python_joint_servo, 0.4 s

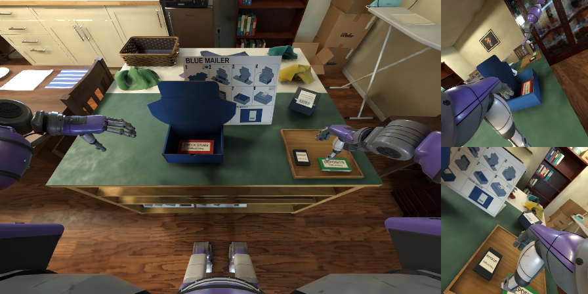R joints 25 87 -41 115 42 -37 53, 396 -385 116, 0 0 -100, 100 -3 0, 72, tips 15 4 125, 21 90 126, 4 90 125, -12 91 121. L joints 18 56 5 86 105 -82 -75, 397 361 154, 10 -24 -97, -36 89 -26, 96, tips 15 13 123, 21 -106 124, 4 -107 125, -12 -107 121. Torso joints 516. Base. Head 0 57. Camera 101 0 578, 54 0 -84, 0 -100 0
right.servo_j([0.432, 1.519, -0.717, 2.009, 0.736, -0.638, 0.918])
right.gripper.move(0.072)
right.move_thumb(0.015, 0.004, 0.125)
right.move_index(0.021, 0.090, 0.126)
right.move_middle(0.004, 0.090, 0.125)
right.move_ring(-0.012, 0.091, 0.121)
left.servo_j([0.317, 0.973, 0.082, 1.495, 1.831, -1.425, -1.309])
left.gripper.move(0.096)
left.move_thumb(0.015, 0.013, 0.123)
left.move_index(0.021, -0.106, 0.124)
left.move_middle(0.004, -0.107, 0.125)
left.move_ring(-0.012, -0.107, 0.121)
torso.move(0.516)
base.move(0.000, 0.000, 0.000)
head.move(0.000, 0.999)

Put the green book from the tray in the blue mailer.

right.servo_j([0.349, 1.615, -0.765, 1.786, 0.987, -0.340, 0.671])
right.move_thumb(0.015, 0.003, 0.125)
right.move_ring(-0.012, 0.090, 0.121)
left.servo_j([0.318, 0.973, 0.081, 1.495, 1.830, -1.425, -1.308])
left.move_thumb(0.015, 0.012, 0.123)
